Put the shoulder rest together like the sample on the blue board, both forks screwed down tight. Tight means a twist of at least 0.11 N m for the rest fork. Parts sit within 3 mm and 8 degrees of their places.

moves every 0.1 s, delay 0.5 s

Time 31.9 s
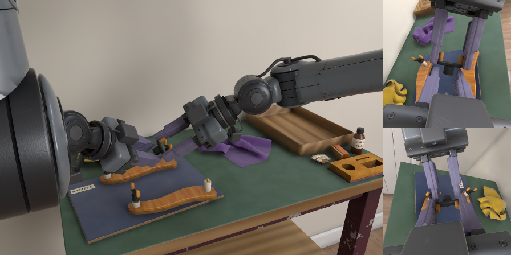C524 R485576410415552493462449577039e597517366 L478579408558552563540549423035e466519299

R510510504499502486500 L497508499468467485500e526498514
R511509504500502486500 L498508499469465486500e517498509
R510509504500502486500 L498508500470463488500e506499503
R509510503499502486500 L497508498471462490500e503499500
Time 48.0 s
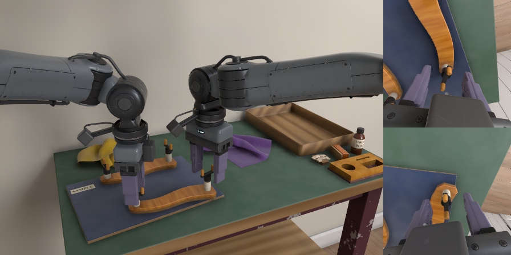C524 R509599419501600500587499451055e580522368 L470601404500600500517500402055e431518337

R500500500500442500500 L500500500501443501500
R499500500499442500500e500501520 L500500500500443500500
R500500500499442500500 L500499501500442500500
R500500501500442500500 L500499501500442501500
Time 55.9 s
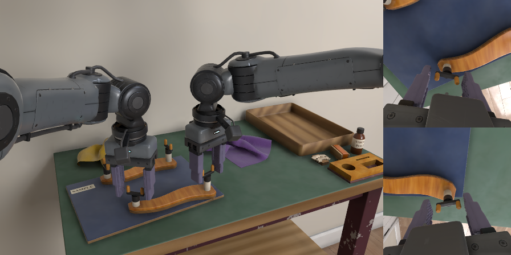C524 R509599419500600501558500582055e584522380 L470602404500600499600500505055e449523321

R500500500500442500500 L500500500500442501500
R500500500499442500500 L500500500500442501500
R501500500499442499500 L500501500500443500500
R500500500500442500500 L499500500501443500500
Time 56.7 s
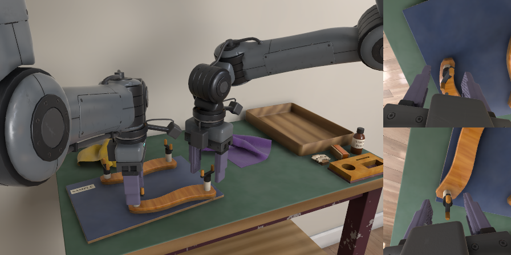C524 R509599419500600500407500537055e584516410 L470602404500600499474501597055e463523318

R500500500500486500500 L500500500500487500500
hold
L500500500
hold
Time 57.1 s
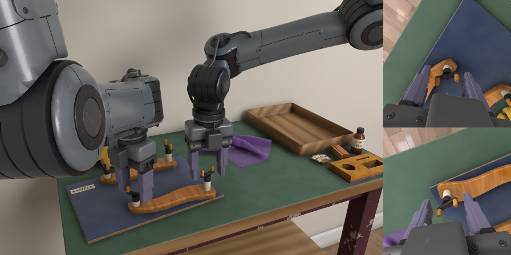C524 R508599419500600500412500452055e582510423 L469602404500600500409500542055e471522321

hold
hold
L500500500500500500490
R499499500500500500490
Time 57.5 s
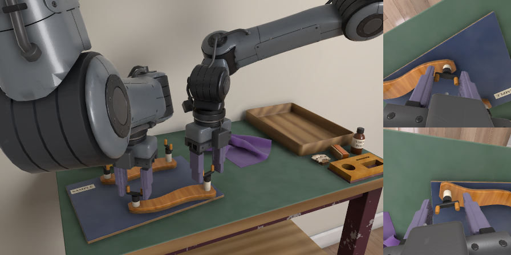C524 R509599419500600500425500434040e582509425 L469602404500600500402500521039e473522322

hold
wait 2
R499501500500525501500e504507486 L500501500500525500500
R499501500500550501500 L500501500500550500500
R499501498500558500500 L499501499500558500500
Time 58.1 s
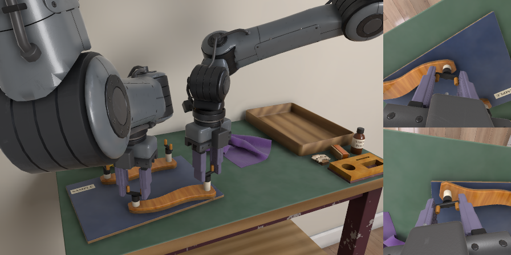C524 R509599419500600500425500434039e581509425 L469602404500600500402500522039e473522321

R499501499500559500500 L499501499500559500500
R499501499500559500500 L499501500500559500500
R499501500500559500500e502514462 L499501500500558500500
R500501500500559500500 L499501500500558500500
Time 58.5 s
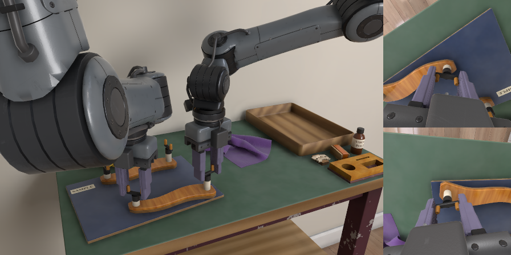C524 R509599420500600500411500455039e583512419 L470602404500600500411500546039e469522320

R500501500500559500500 L499501501500558500500
R500501500500559500500 L499501501500559500500
R500501500500559500500 L499501501500559500500e481500506
R501501500500559500500 L499501501500558500500
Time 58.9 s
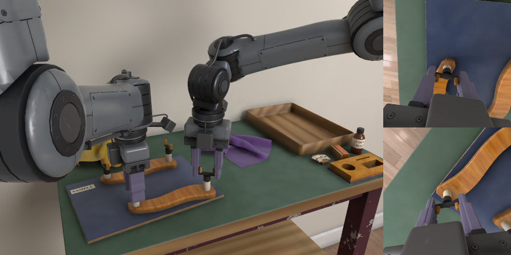C524 R508599419500600500409500542039e584518405 L469602404500600500480500598039e461523317

R501501500500559500500 L499501501500558500500
R501501500500558500500 L500501501500558500500
R501501500500558500500 L500501501500558500500
R501501500500559500500 L500501501501558500500
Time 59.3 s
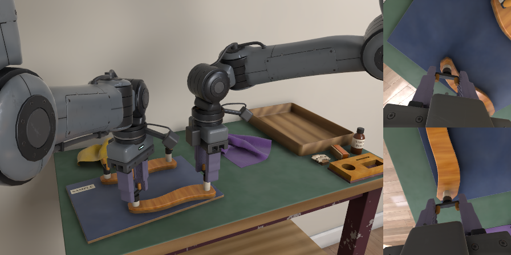C524 R508599420500600500476500597039e583521388 L469602404500600500564500577039e454523319

R501501500500559500500 L500501500500558500500
R501501500500558500500 L501501500500558500500
R501501499500558500500 L501501500500558500500e471491527
R500501499500558500500 L501501500500558500500
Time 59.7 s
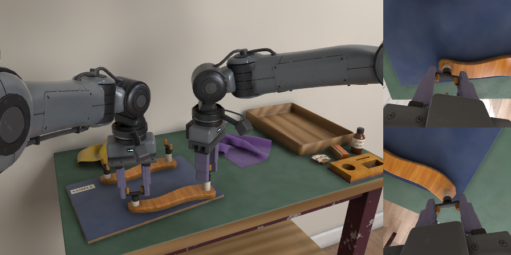C524 R508599420500600500561500579039e583522377 L469602405500600500600500498039e446523324

R500501499500558500500 L501501500500558500500
R500501499500558500500 L501501500500558500500
R499501499500558500500 L501501500500558500500
R499501499500558500500 L501501499500558500500
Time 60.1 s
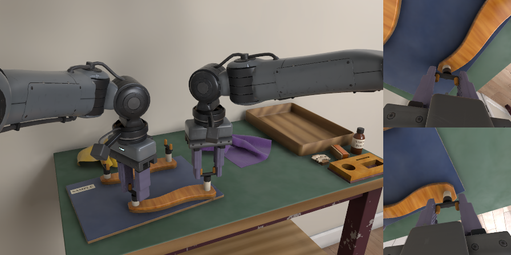C524 R509599420500600500600500501039e581522370 L470602405500600500561500421039e435520334

R499501499500557500500e484500493 L501501499500558500500
R499501499500558500500 L501501499500558500500
R498501499500558500500 L501501499500558500500
R498501499500558500500e471497488 L500501499500558500500
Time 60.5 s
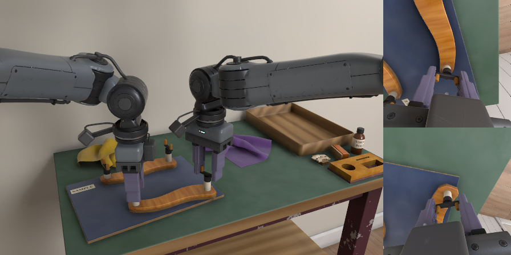C524 R509599420500600500563500422039e577522366 L470602405500600500477500403039e424514345

R498501499500554500516 L500501499500554500516
R499501499500533500500 L500501499500534500500
R499501500500511500500
hold
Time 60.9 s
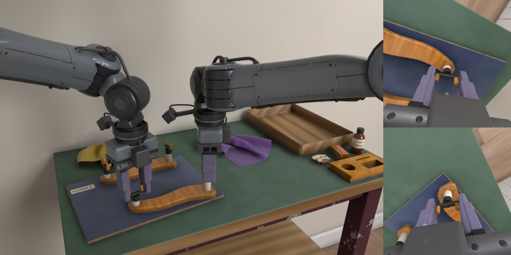C524 R509599419500600500479500402039e568522362 L470602404500600500410500457039e418506355

L501501500
hold
R500500500500496500500 L501500501500496500500
R500500500500475500500 L501500501500476500500
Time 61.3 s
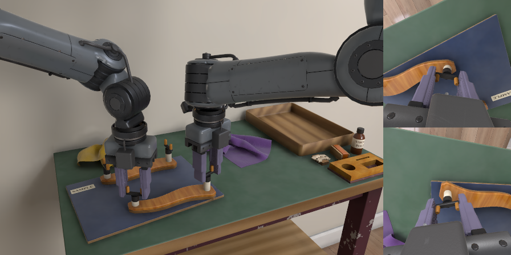C524 R509599419500600500425500434044e559520358 L469602404500600500402500519039e415502361

R500500501500452500500e529505512 L501499501500453500500
R501500501500443500500 L500500500500443500500
R500499500500442501500 L500500500500442500500e512518475
R499499500499442501500 L499500500500442500500
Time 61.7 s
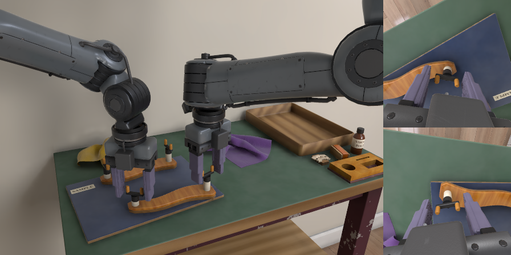C524 R509599419500600500425500433055e560520358 L469602404500600500402500518055e416502360

R500500500499441500500 L500500500500442500500
R500500501500442500500 L500500501500443501500
R500500500500442501500 L500500500500442501500
R500500500500442501500 L501500500500442500500
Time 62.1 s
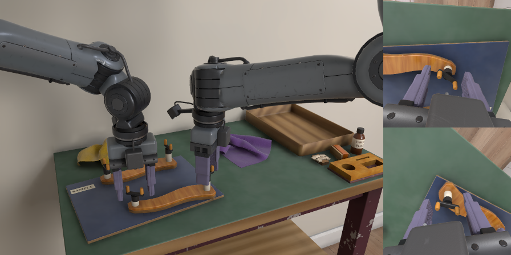C524 R509599419501600500486500401055e572522364 L470602404500600500413500451055e419509352

R500500500500442500500 L500500500500442500500
R500499501500442500500 L499500500500443500500
R500499500499442500500 L500500500501443500500
R499500499499442500500 L500500500500442501500
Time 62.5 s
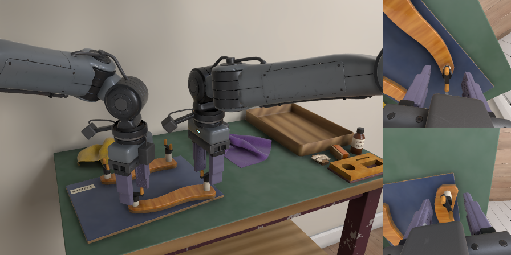C524 R509599419501600500569500428055e579522368 L469602404500600500483500402055e427516342

R499500500500446500478e503501516 L500499501500447501478
R500500501500466500500 L501500501500467500500
hold
hold
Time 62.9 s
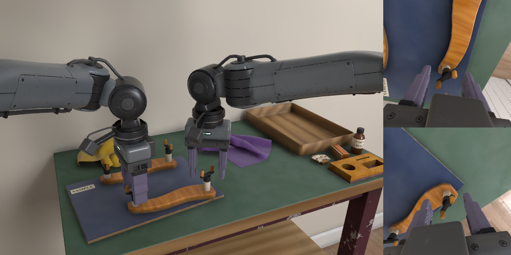C524 R509599420500600501600500509055e582522372 L469602404501600500566499425055e438521331

L499499500
hold
R500500500500503500500 L500500500500502500500
R500501500500521500500 L500500501501511500500
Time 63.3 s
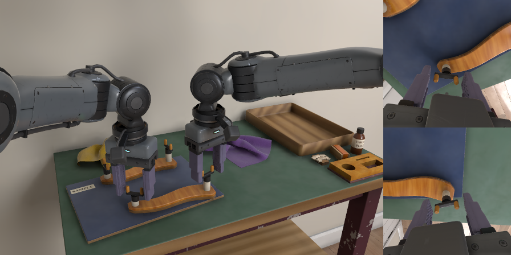C524 R509599420500600501575499567051e583522376 L470602404501600500598499478055e445522325

R500501500500539500490 L500501500501520500500
R500502499500547500500 L500501500500524500490
R500502499500549500500 L500501500500525500500
R500502499500549500500 L500501500500525500500
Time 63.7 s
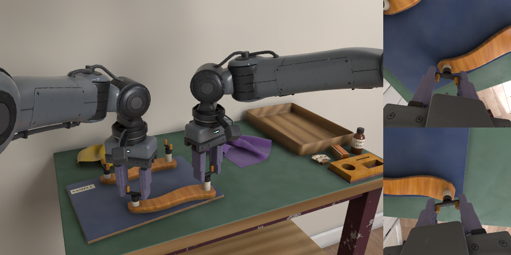C524 R508599419500600500575500566039e583522376 L469602404500600500597500477039e444522326

R500502499500548500500 L500501499500525500500
R500502499500548500500 L500500499500525500500
R500502499500548500500 L500500499500525500500
R500502499500546500500 L500500500500523500500
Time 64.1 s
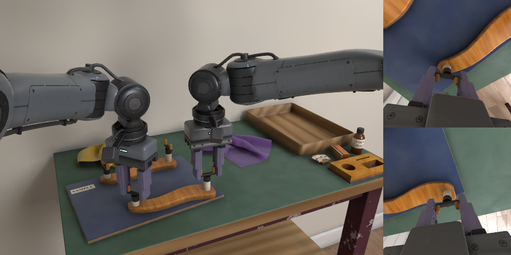C524 R508599420500600500599500514039e582522371 L469602404500600500586500450039e440521329

R500502499500542500500 L500501500500521500500
R500502499500533500500 L500500500500518500500
R500502499500525500500 L501500499500513500500
R500502500500514500500 L501501499500508500500
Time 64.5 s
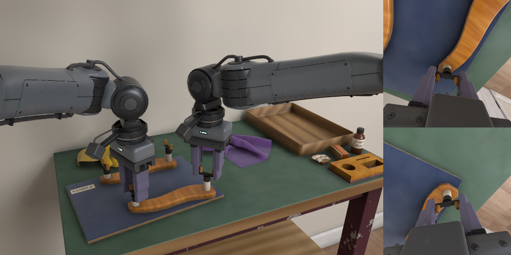C524 R508599420500600500582500443039e578522368 L469602404500600500561500421039e435520333

R500501500500505500500
hold
hold
R500502500500504500500e501499500 L501500498500502500500
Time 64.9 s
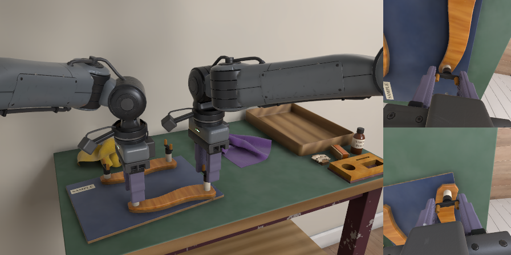C524 R508599419500600500540500408039e575522365 L469602405500600500536500407039e432518337

R500501500500507500500 L501500498500504500500
R500501501500505500500
hold
R500501501
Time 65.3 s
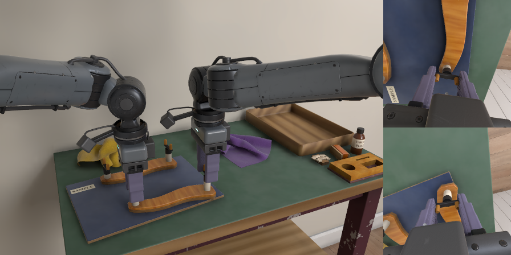C524 R509599419500600500532500405039e574522365 L469602405500600500532500405039e431518337

hold
hold
R500501501500501500516 L501500500500500500516
hold
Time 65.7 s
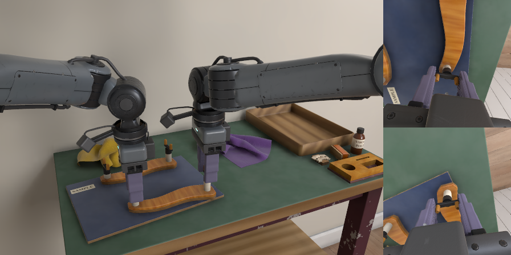C524 R509599419500600500527500404039e575522365 L469602404500600500529500404039e431518337

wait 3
R500501501
hold
hold
R500500499500500500478 L499500500500500500478
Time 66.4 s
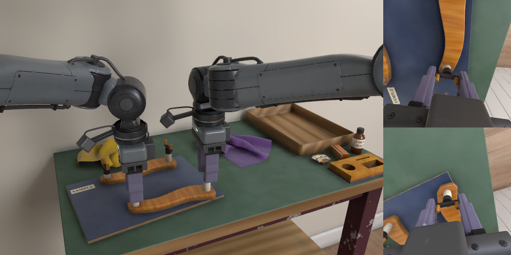C524 R509599419500600500526500403046e575522365 L469602404500600500529500404053e431518337

R500500499500499500500
R500500499
hold
hold
hold
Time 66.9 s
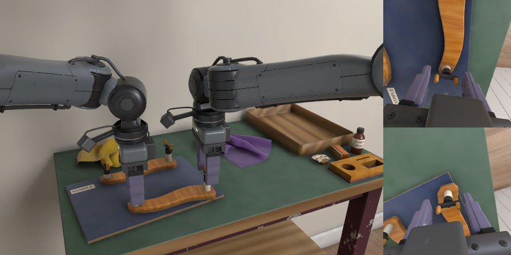C524 R509599419500600500525500403055e574522365 L469602404500600500529500404055e431518337

hold
hold
hold
L500500500500500500490
